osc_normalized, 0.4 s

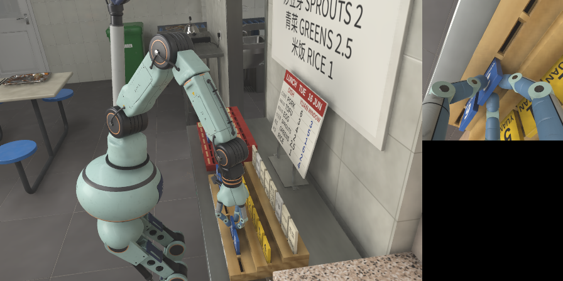R 300 -361 77, 0 0 -100, 100 0 0, 18, tips 0 -16 147, 14 8 147, -16 9 146. Base. Camera 170 -1198 815, 8 88 -46, 99 -12 -6

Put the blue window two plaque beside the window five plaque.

[-0.001, 0.002, -0.090, 0.000, 0.000, 0.000, 0.85, 0.000, -0.011, 0.001, 0.007, -0.003, 0.001, 0.026, -0.018, 0.001, 0.000, 0.000, 0.000]
